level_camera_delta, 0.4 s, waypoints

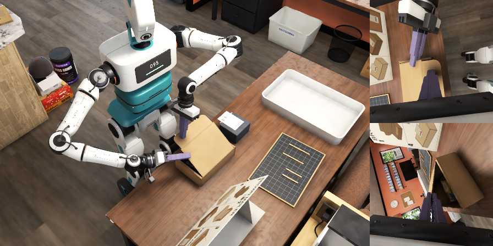R 5 1272 895, 89 29 35, -41 85 34, 4. L -15 1220 972, -7 97 -25, -74 12 67, 0. Base. Camera 1408, 0 76 65, 100 0 0

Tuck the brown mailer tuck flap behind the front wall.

R500501503498500496496 L508551493478499476500 B500500500
